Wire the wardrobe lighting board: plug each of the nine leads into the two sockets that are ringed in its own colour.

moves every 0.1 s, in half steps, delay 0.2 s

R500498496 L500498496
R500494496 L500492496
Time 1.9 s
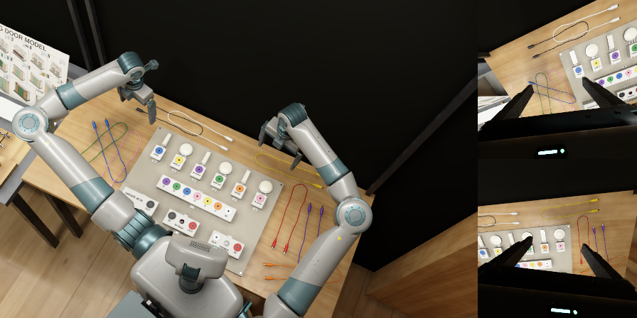C565 R570880430500600500578500437128e613826357 L447886472500600500578500437128e379833422

R500484496e496488505 L500482496e504482502
R501466498e496472505 L499466497e504464502
R501448498e496454505 L499448497e504448502
R502434496e494444504 L500434496e504436502
R500434496e494442504 L500432496e504434500
R500438496e494444504 L500436496e504438502
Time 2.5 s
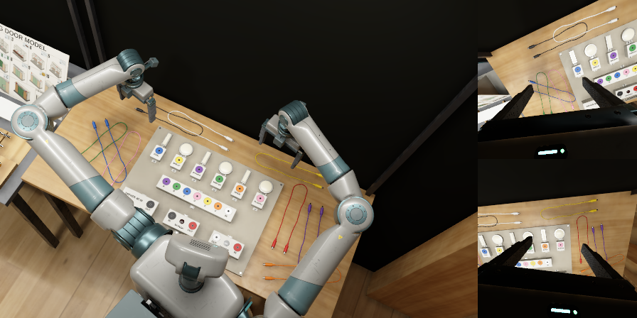C565 R570876430500600500578500437128e612822357 L447882472500600500578500437128e379828422

R499444497e496448505 L501442498e504442502
R501444498e496448505 L501444498e503442503
R501442498e497448503 L501444498e503442503
R502444496e498448504 L500444496e502444501
R500444496e498448504 L500444496e502444501
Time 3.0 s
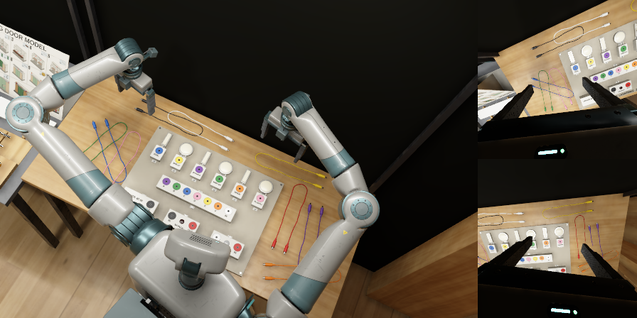C565 R570864430500600500578500437128e612810357 L447869472500600500578500437128e379816422

R500448496e498448504 L500446496e501446503
R500456496e500454504 L500456496e501452503
R502472496e498468504 L500470496
Re498486504 L500486496
hold
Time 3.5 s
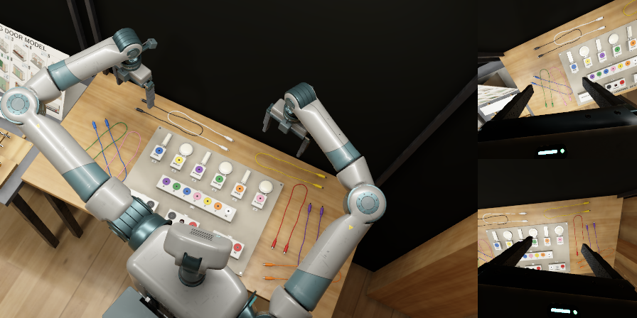C565 R570853430500600500578500437128e612799357 L447858472500600500578500437128e379805422

hold
hold
hold
B499501501
B493508509
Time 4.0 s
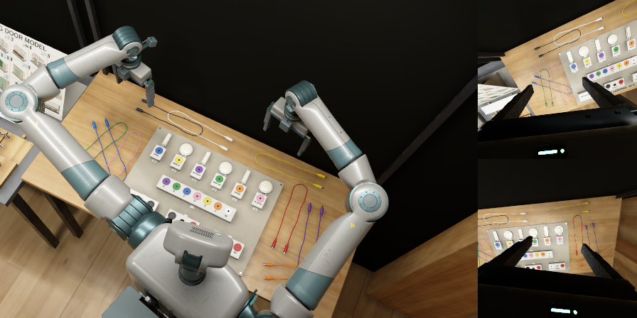C565 R570851430500600500578500437128e613797357 L447857472500600500578500437128e379803422

B483519521
B473531533
B465539542
B459545548
B458545549
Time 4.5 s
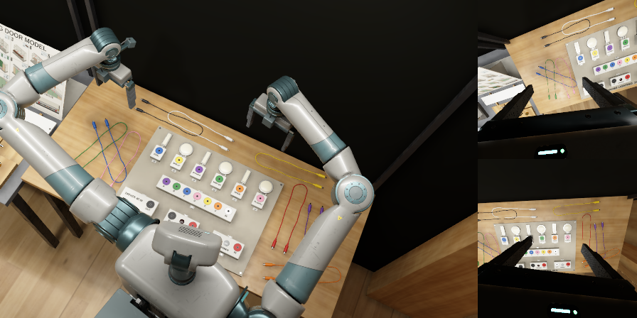C565 R551852434499600500582501443128e601797363 L426856468499600500582501443128e364804416

B462542546
B469534538
B478524528
B489512515
hold
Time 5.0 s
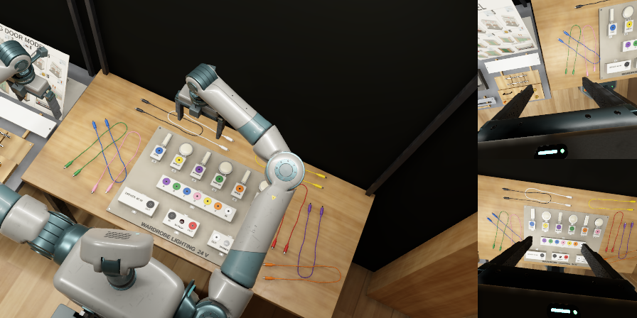C565 R499851439501600500590499456128e561797377 L370857452501600500590499456128e318803391

hold
hold
hold
hold
hold
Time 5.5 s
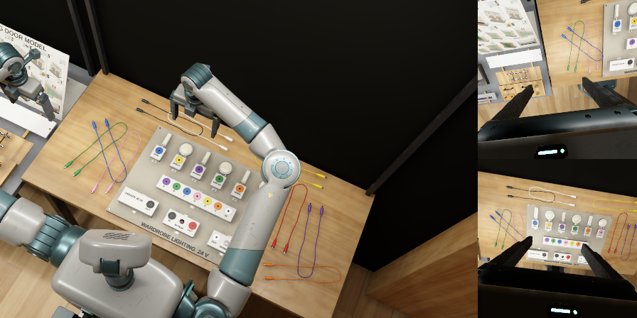C565 R497852440500600500590500457128e555797379 L368857451500600500591500458128e312802386

hold
hold
hold
R502498496
hold
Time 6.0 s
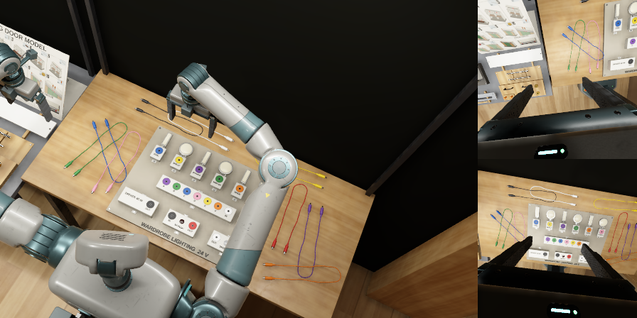C565 R496851439500600500591500458128e554797379 L366857450500600500591500458128e312803386

hold
hold
L502498496
L503500497501502498500
L506504496500504496500e499506502
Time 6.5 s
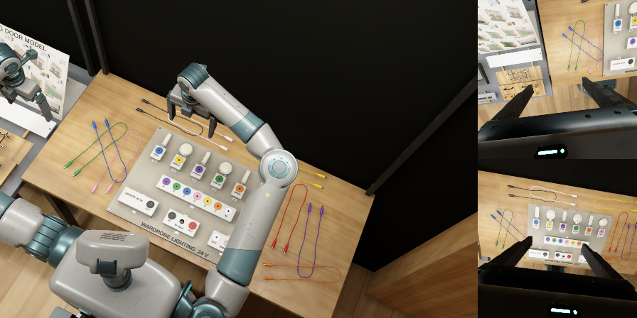C565 R495851439500600500591500458128e554797379 L366857450500600500591500458128e312803386

L508510497500508491500e497512501
L510516498499512487500e495516498
L513522499499516482500e491526496
R502498496 L521526503500520476500e490536498
L527530503501524474500e488542497
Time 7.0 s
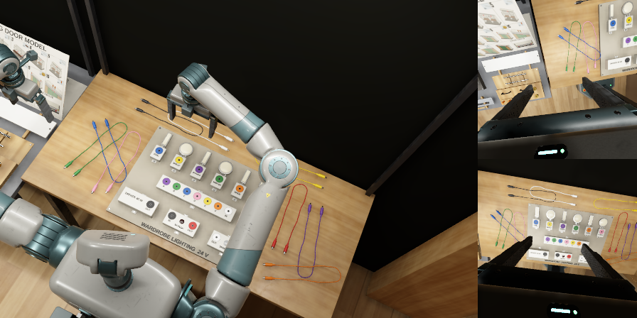C565 R495851439500600500591500458128e554797379 L368859450505600499588495453128e311805386

L535534505502528470500e489550500
L543536506505530469500e492552503
L552536510507532466500
L560534513510536463500
L570534516513538462500e501568518
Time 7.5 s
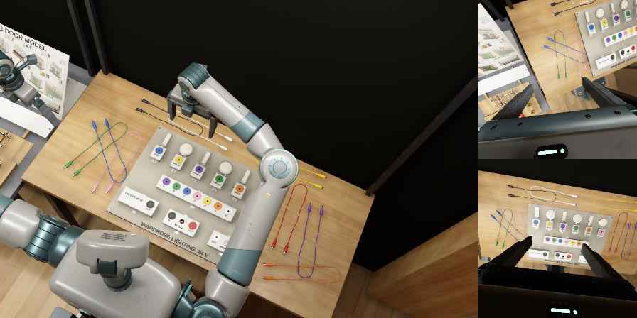C565 R495851439500600500591500458128e554797379 L374866452525597497576479438128e309814385

L577530519515540461500e507570523
L587526521518540460500e510578531
Re494504504 L594520524520540461500e519572537
L599516524523538462500
L605508525525540463500
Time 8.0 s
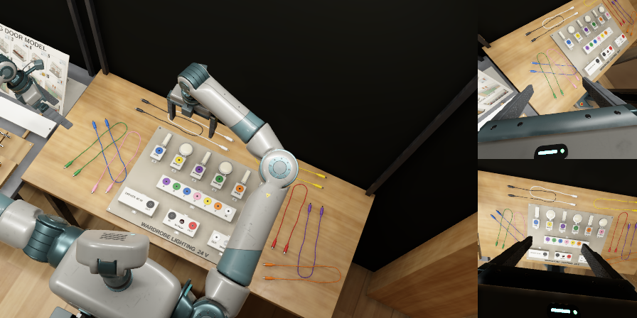C565 R495851439500600500591500458128e554797379 L389873457549587495548468418128e309826388

L613502526528540462500e533556550
L608498524528536467500e536544551
L601494523527532468500e534530546
L597490519527530473500e536526547
L589486516526528476500e537524545
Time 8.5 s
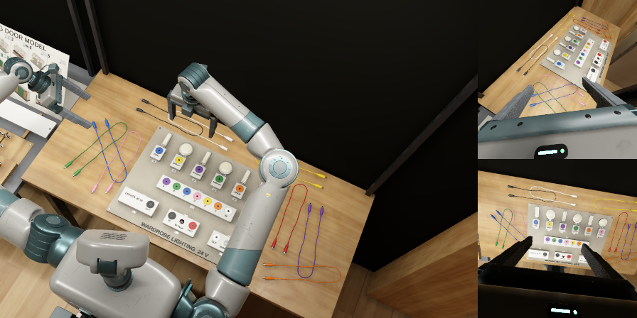C565 R496851439500600500591500458128e554797379 L410875462568573493516476404128e314838397

L581486514524524480500e536520542
L573484513522522481500e533512539
L563486511520518485500e529510533
L554486507516514488500e526506529
L542488503513510490500e521504522
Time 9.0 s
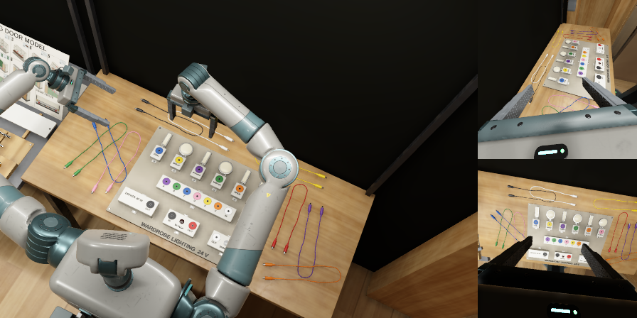C565 R496851439500600500591500458128e554797379 L427873466577563490495491401128e321842405

L530490500510508493500e516500518
L518494499
hold
hold
hold
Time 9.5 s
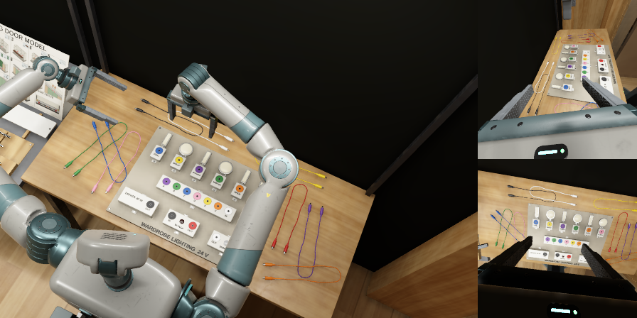C565 R496851439500600500591500458128e554797379 L434871467580559490487500401128e325842410

hold
hold
hold
L502496495
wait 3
R519498491505492498472 L503506503502504510460
R541496486511484496500 L505520513505508524460
R577494475520470494500 L512540527508516545460
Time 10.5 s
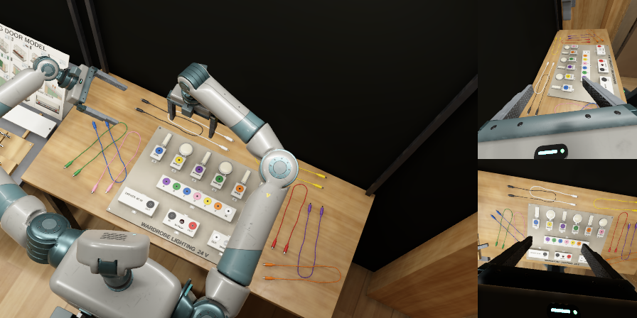C565 R496851439500600500591500458128e554797379 L435871467580559490488500401128e325842410

R609492466527456492500e613498432 L518554543512522562460
R635492457536446492500 L520564553517526575460
R648490452540438494500 L517566560523526582482
R650488448543436497500 L513566565527528587500
R648486448544434500500 L511562568532528586500
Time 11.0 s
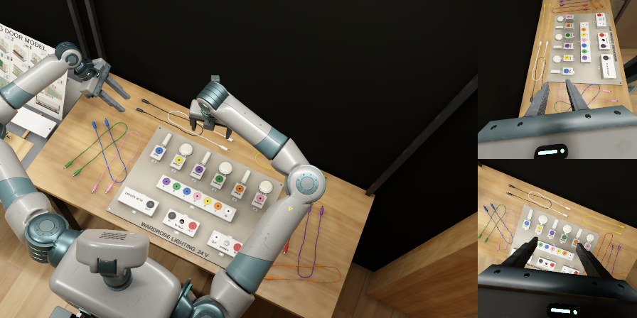C565 R514850434503598518599500483100e572797368 L437881475553584486474500403036e340843423

R646486447544434504500e651576324 L511560573534528585500e655472569
R644486446544434509500 L512558576538528582500
R644484446542436514500 L513558578541530580500
R642484443540436518500 L515560579544530579500
R639482444539438520500 L519570581548528574500
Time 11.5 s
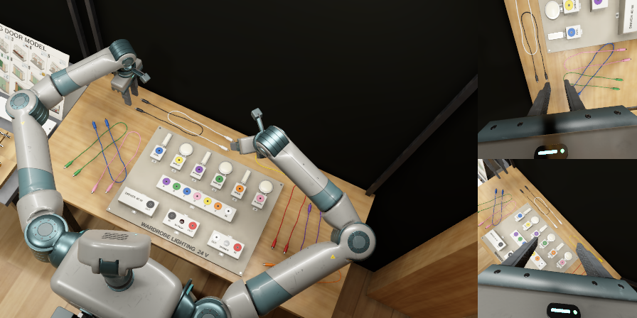C565 R544848424485588545595501530100e605809335 L440894489496600502455500410036e370838439

R633482443537438521500 L521580581548528569500
R626482444533440524500 L524596579544526559500
R618482447531442525500e511552431 L524610574537522549500
R596486455525452522500e505534465 L520604557527516534500
R573488464521464518500 L515588540518510519500
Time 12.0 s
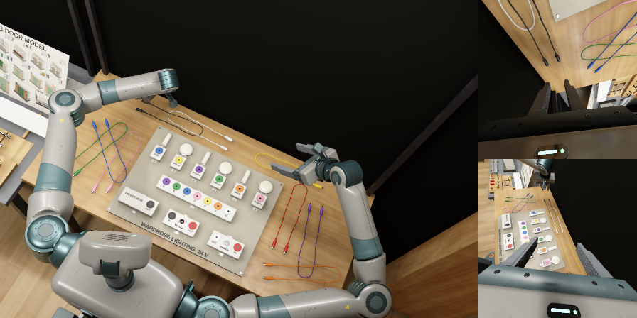C565 R572845412451570552573501568100e618827301 L444910506454581535439500421036e397842444

R541490477512478512500 L506556520509506509500
R517492486 L499530508505504502500
hold
hold
hold
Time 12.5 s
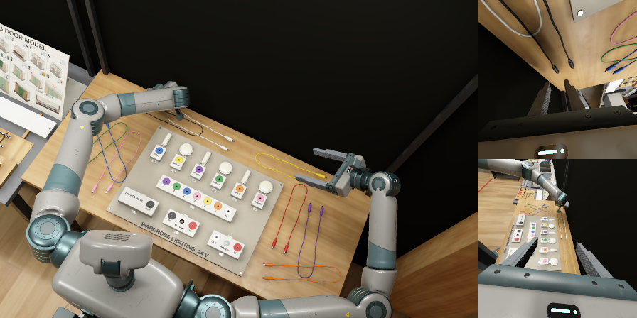C565 R585843407433558547557500582100e619833295 L447925513446571546435499424036e411852442

hold
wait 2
R492496499 L496498500
L493498501
hold
L496500500
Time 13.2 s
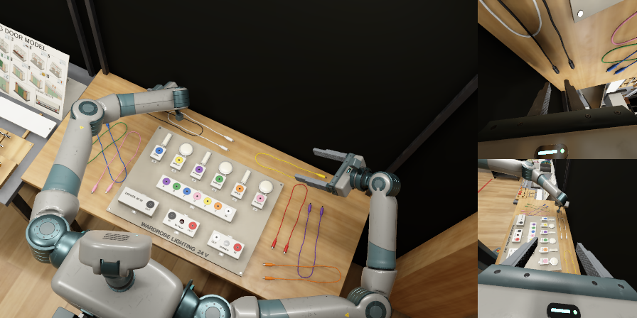C565 R585843407433558547557500582100e619833295 L447925513447571546434500425036e411852442

hold
hold
hold
L498518499500500500493e517508497
L498538499e520518494
L497554497
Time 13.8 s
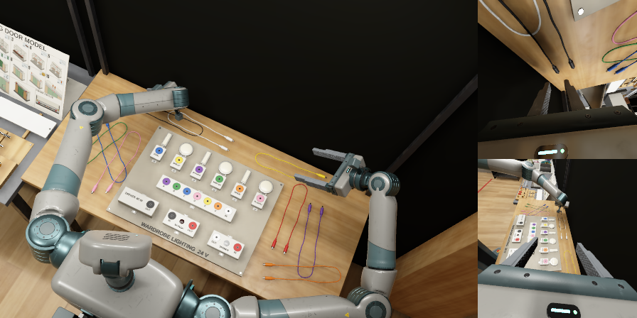C565 R585843407433558547557500582100e619833295 L446925513447571546434500425036e410852442

L497556497500502500500
L496546498
L498534499
hold
hold
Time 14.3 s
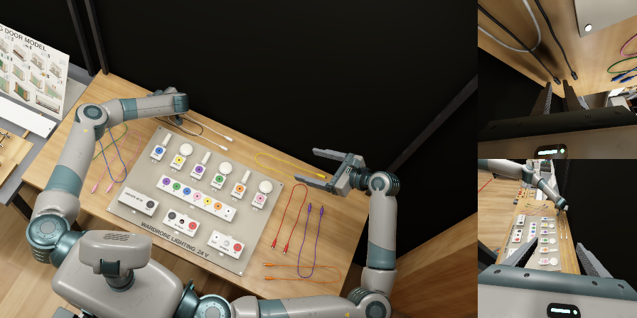C565 R585843407433558547557500582100e619833295 L446935513447571547434500425029e413857441

hold
hold
L497504497500500500471
hold
L496504498
hold
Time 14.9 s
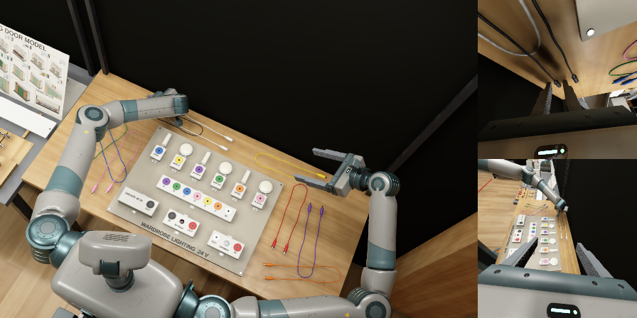C565 R585843406433558547557500582100e619833295 L447936513447570547434500425016e414858440

L496500498
L496484498
L496460498
L498418499
L499382497
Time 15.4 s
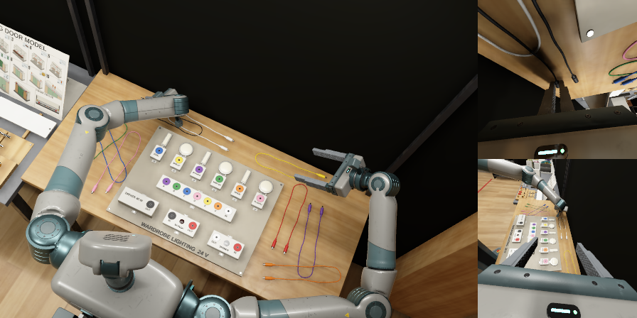C565 R585843407433558547557500582100e619833295 L447936513447570547434500425010e414858440

L504354491497498497500e482422516
L511342481494498493500e480410515
L525340468490496489500
L536342455487496485500
Re499502506 L547346444484494482500e507400503
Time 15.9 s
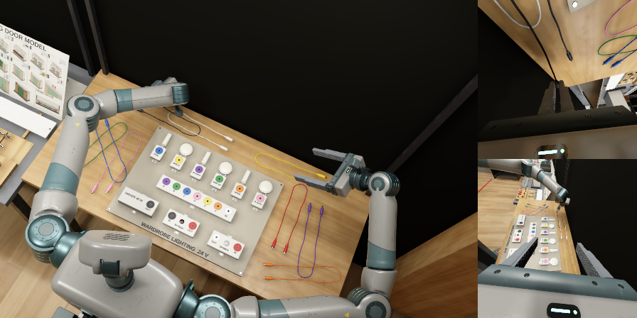C565 R585843406433558547557500582100e619832295 L448914512448572546434500425010e408845443

L548346441480494480500e516372498
L548346442481494478500e515356491
L541342448479494478500e516350483
L533338456482494477500e515354476
L524334467481494478500e516366470
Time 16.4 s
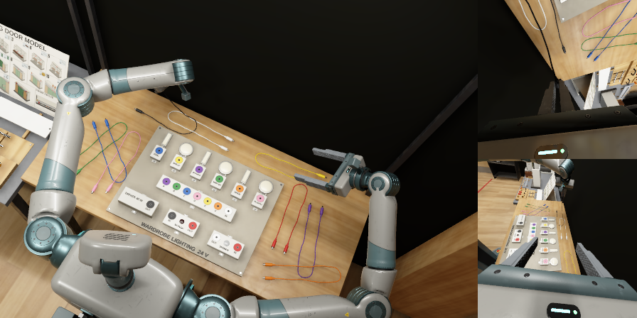C565 R585843407433558547557500582100e619833295 L457882502456582537436500423010e407822444

L515332476483494479500e516376463
L509330484483494479500e521396463
L503330488485496480500e527400459
L501330492486496478500e535412461
L494332493486496478500e544422460
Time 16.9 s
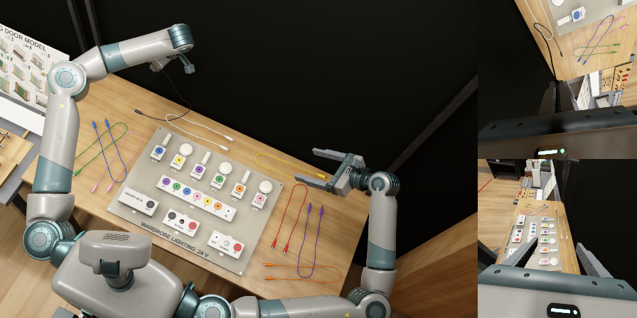C565 R585843407433558547557500582100e619833295 L462849495468592524439499420010e409794438

L486336498486494478500e555438461
L463362505486494478500
L440394513486494478500
L416440522486496478500
L402476529487496481500
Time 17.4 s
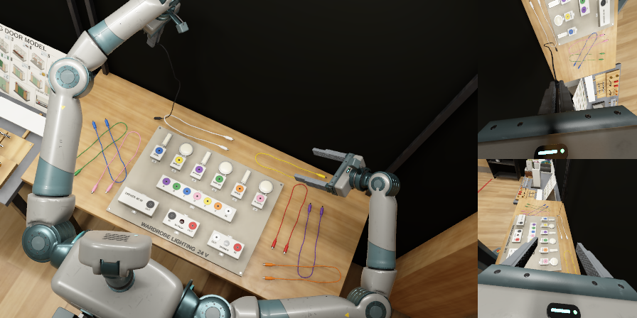C565 R585843406433558547557500582100e619833295 L461814495483598512442500418010e416778430

L395508530488496484500
L397528529491496485500
L404544523491496485500
L410558515491496485500
L422580503488496482500e394550521
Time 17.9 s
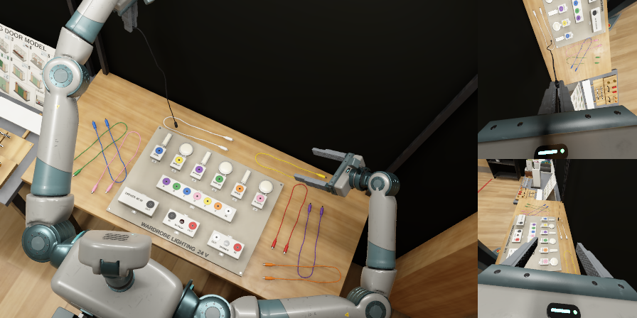C565 R585843407433558547557500582100e619833295 L443809501496600502445500417010e410779431

L437604489487496479500e374564518
L462628468486496478500e363578513
L489642447485496476500e363592507
L514644425486496476500e373594500
R499498497 L532638409486494476500e389592494
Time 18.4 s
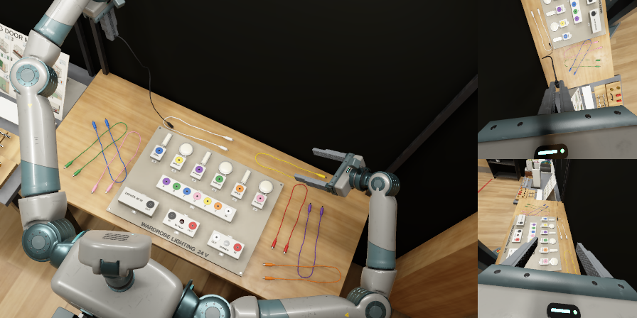C565 R585843407433558547557500582100e619833295 L429826502508600495447500415010e385789434

L548626392486496476500e406584491
L559614382486496476500e420582488
L566602372486496478500
L570594367486496478500
L571590365487496479500
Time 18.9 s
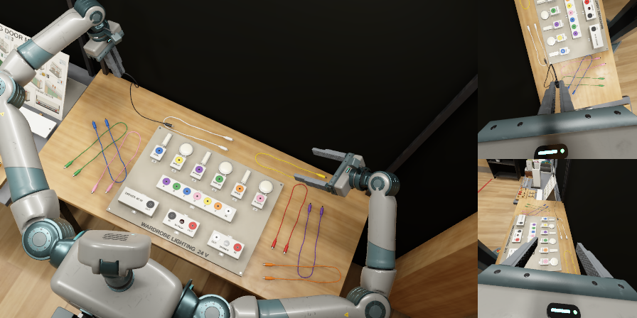C565 R585843407433558547557500582100e619833295 L435854484524596487450500414010e361807433

L574586364487496479500
L574586364487496479500e466548487
L574586364488496477500
L573586366488496477500
L573586366488496477500
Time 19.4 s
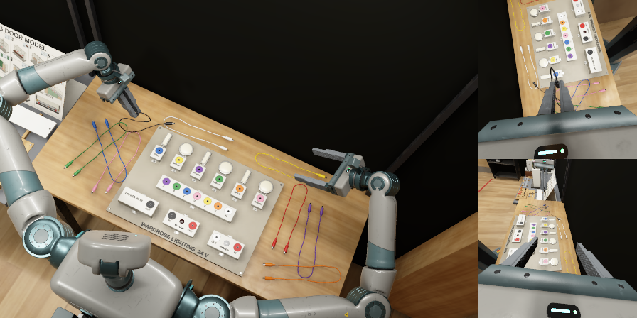C565 R585843407433558547557500582100e619833295 L449874457537591480452500412010e349820429

L575584367487496479500
L573586366489496480500e510552507
L569586364490496478500e512548508
L558584364490496478500
L522578363490496478500
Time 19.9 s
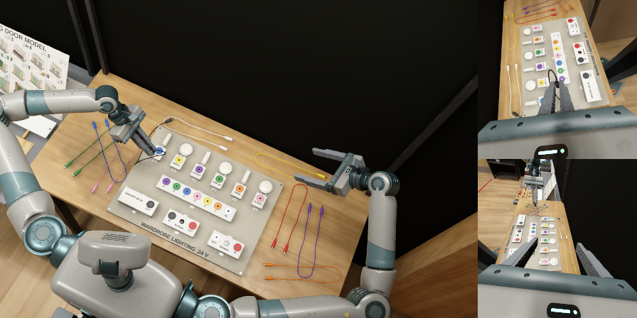C565 R585843407433558547557500582100e619833295 L464892430550582474455499411010e347830428

L483570370491498481500
L449570394492498483500
L438572422
L448572455496500494500
L468564479499500497500
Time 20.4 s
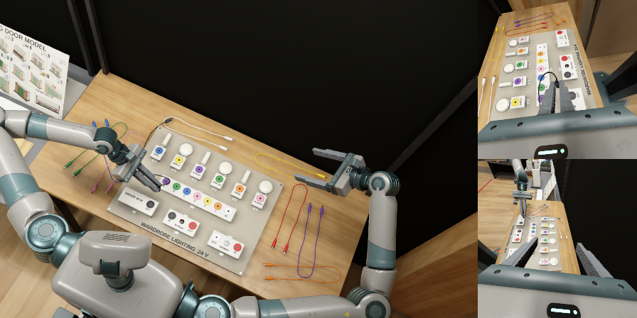C565 R585843407433558547557500582100e619833295 L467908404562573471458500409010e342840424

L486544492
hold
hold
L498500499
hold
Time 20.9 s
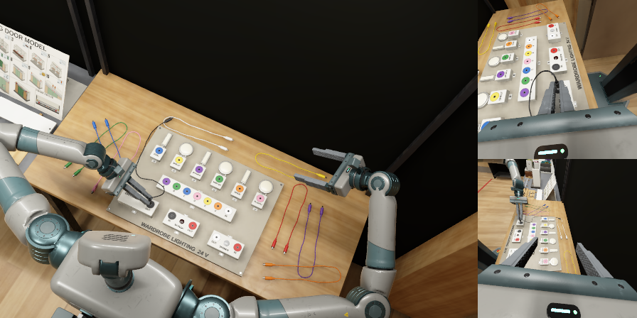C565 R585843407433558547557500582100e619833296 L460920398564570470458500409010e336846419

hold
L500508500503500503500
L502516501504500506500e516500514
L500524500e518500514
L500526500e511506509
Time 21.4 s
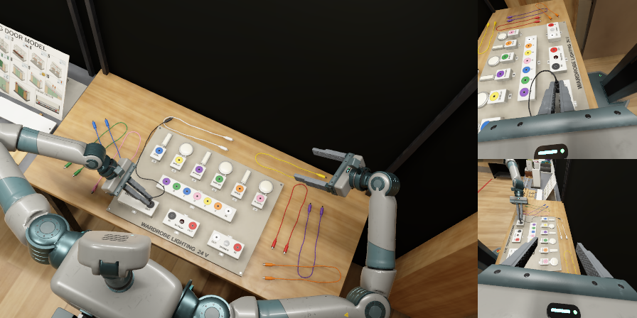C565 R585843407433558547557500582100e619833296 L460920399564571470458500409010e336846419

L498528499e506510505
L498532499
hold
hold
L498508499
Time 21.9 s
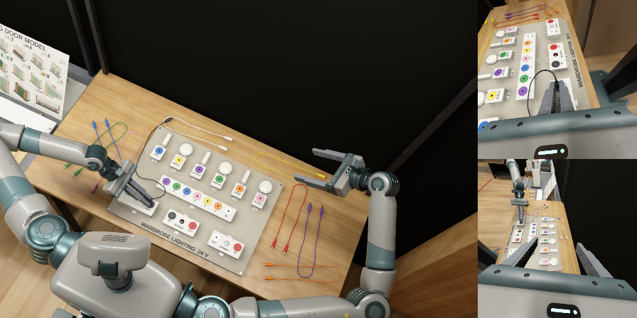C565 R584843406433558547557500582100e619833296 L460923399564572471458501409010e337847420

L498498499
L498496499
hold
hold
hold
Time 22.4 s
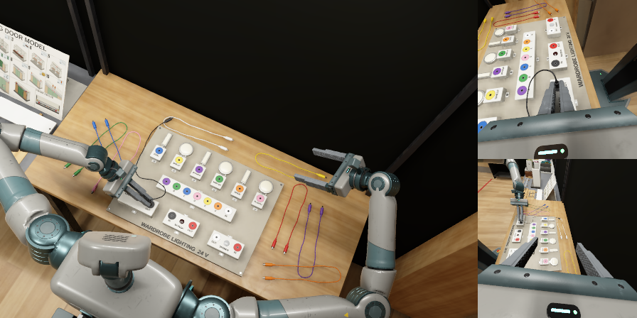C565 R585843407433558547558500582100e619833296 L460924399563572471458500409010e338847421

hold
hold
L500496500500500500516
hold
hold
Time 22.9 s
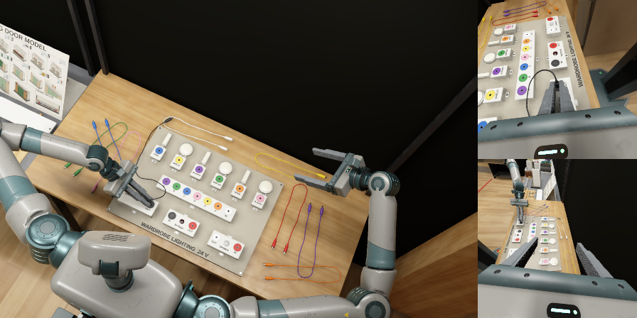C565 R585843407433558547557500582100e619833296 L460924398562573471458500409011e338847421

hold
L491490500
L480476506
L464454517503504503500
L451428531505512509500
L453420547512530518500
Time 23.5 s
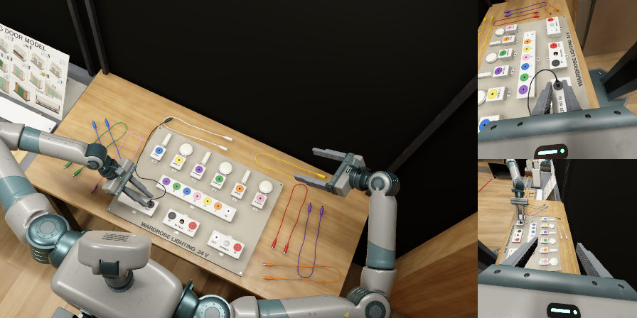C565 R585843407433558547557500582100e619833296 L459922399562573471458500409026e337846420

L468426558520550529500
L486446570528564536510e595442577
L498464582533572539500
L503482591539574539500
L505490596544576535500
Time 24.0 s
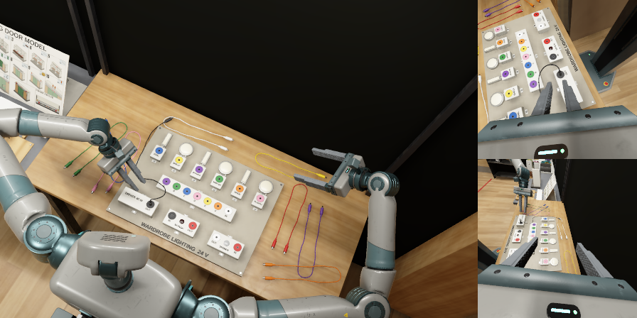C565 R584843407434558547558500582100e619833296 L452908410541585467435501424026e339836423

L508496600548576530500
L509500603550574525500
L512500606553574519500e590464534
L517500610556574512500e571470523
L520498612557574506500e546476514
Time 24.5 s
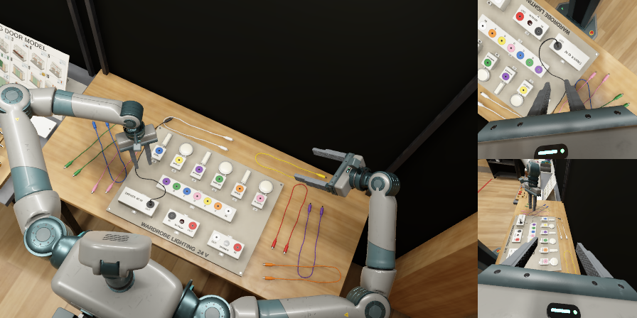C565 R585843407433558547557500582100e619833296 L454907431506598484405501468036e364827437

L521498610556574501500e525488507
L524496609557574495500e498496499
L527496606556574488500
L532498606554576482500
L535500608552576477500
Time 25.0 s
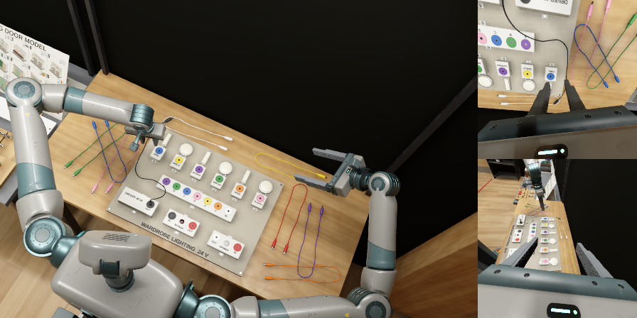C565 R585843406433558547557500582100e619833295 L458907453505598521402500521036e372822439

L539512609548574471500
L541528615544574465500
L540552612540568465500
L533578607532556468500
L526586588522540475500
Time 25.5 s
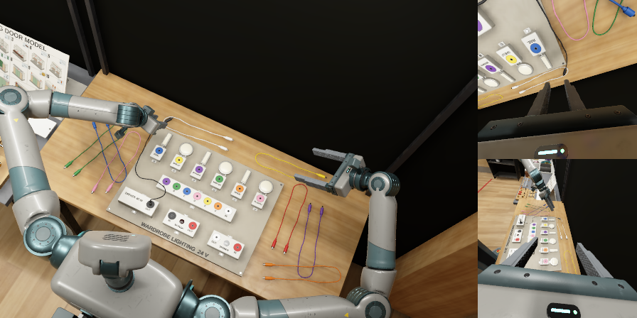C565 R585843406433558547557500582100e619833295 L467909476538583541427501568036e361829436

L517580565514526484500
L511556540509514491500
hold
L502510505502502496500
hold
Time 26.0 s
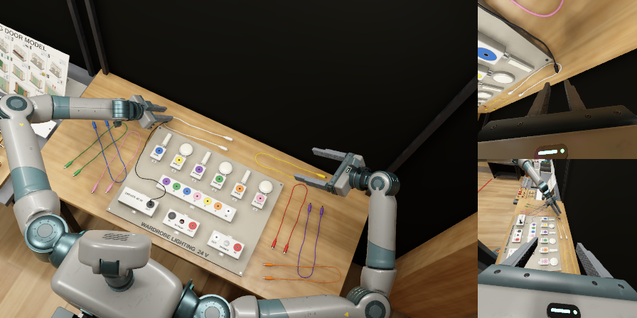C565 R585843407434558547557500582100e619833295 L472924492558572539445500584036e360839435

hold
hold
hold
hold
hold
L500498496
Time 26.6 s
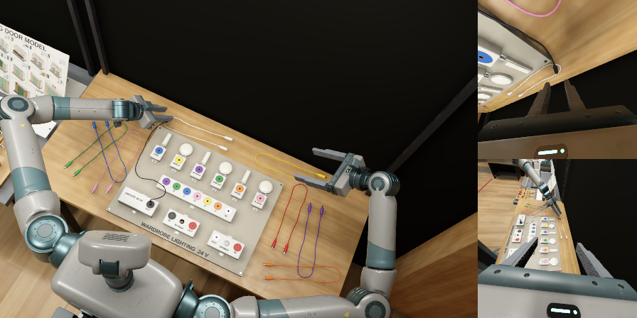C565 R585843407433558547557500582100e619833295 L472925492559571538446500584036e361841435

hold
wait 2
L498514499500496500482
L498530499500494500500
L496544500500492500500
L496546500500492500500
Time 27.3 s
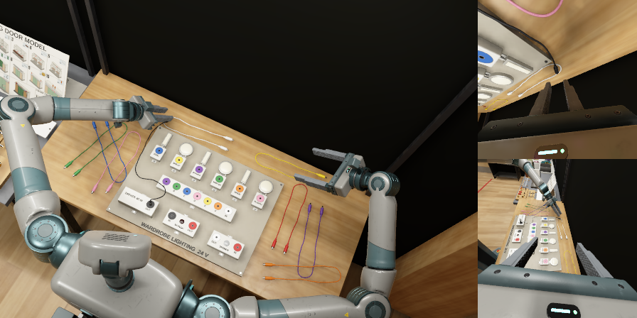C565 R585843407433558547557500582100e619833295 L472926492559571539445500584019e361841435

L496538500
L498528499
L498516499
L499506497
L503502493
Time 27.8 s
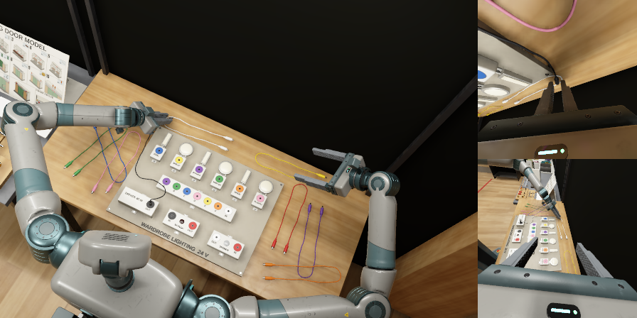C565 R585843407433558547557500582100e619833295 L472934492557571541442500581018e362848435

L506498487
L509498484
L509498484
hold
L503500493
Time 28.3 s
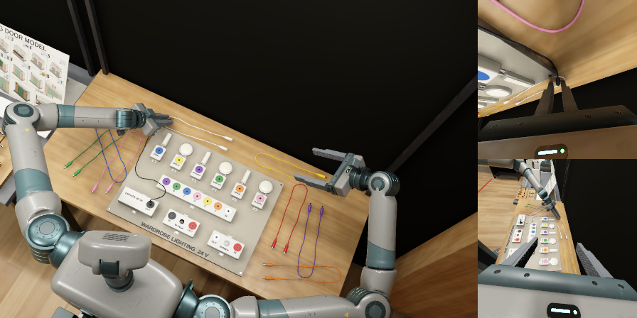C565 R585843407433558547557500582100e619833295 L473935491557571541442500581018e362850434

L500504496
L500510496
L499510497
hold
hold
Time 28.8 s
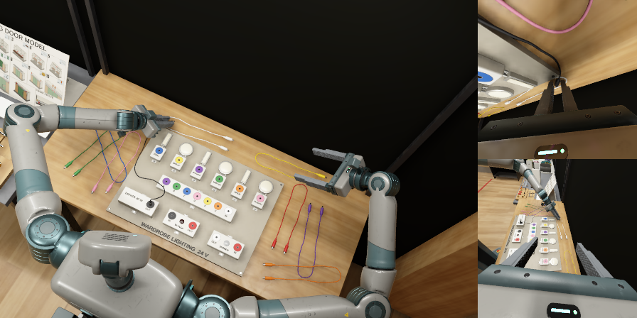C565 R585843407433558547557500582100e619833295 L473936489557571541442500581018e363851434

hold
L498502499500500500481
hold
hold
hold
